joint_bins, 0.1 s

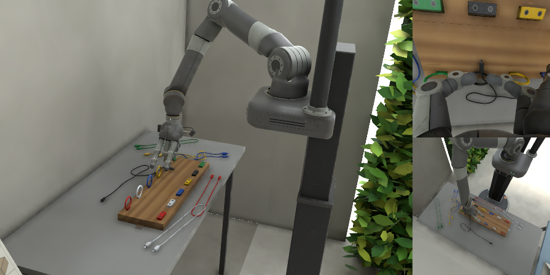R joints 37 64 25 107 -62 26 -68, 523 -99 70, 0 8 -100, 0 100 8, 18, tips 0 -22 158, 30 125 157, 0 20 160, -30 125 157. Torso joints 975. Base. Camera -93 1482 851, 26 -89 -37, -95 -30 6

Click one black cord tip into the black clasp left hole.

123 129 123 127 126 124 136 30 128 128 128 128 128 128 128 128 128 128 128 128 128 128 128 128
